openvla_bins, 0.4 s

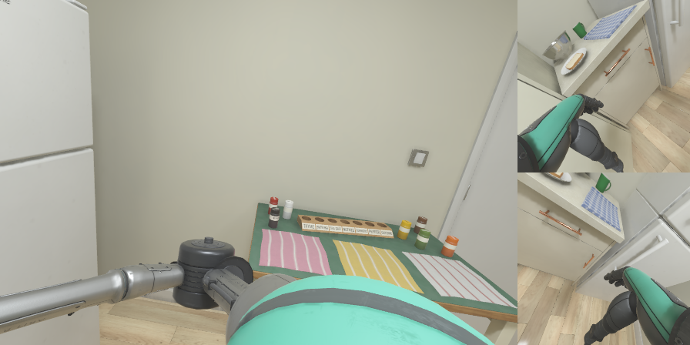R -416 283 207, -15 96 26, -93 -22 30, 96, tips 15 -12 123, 21 106 124, 4 106 125, -13 107 122, -28 104 102. L -505 387 -165, -15 96 26, 93 22 -30, 96, tips 15 12 123, 21 -106 124, 4 -106 125, -13 -107 122, -28 -104 102. Base. Head -70 12. Camera 516, 15 -96 -26

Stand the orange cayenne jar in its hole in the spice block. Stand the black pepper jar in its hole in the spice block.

128 128 128 128 128 128 255 128 128 128 128 128 128 128 128 128 128 128 128 128 128 128 128 128 128 128 128 128 255 128 128 128 128 128 128 128 128 128 128 128 128 128 128 128 128 128 101 128 128
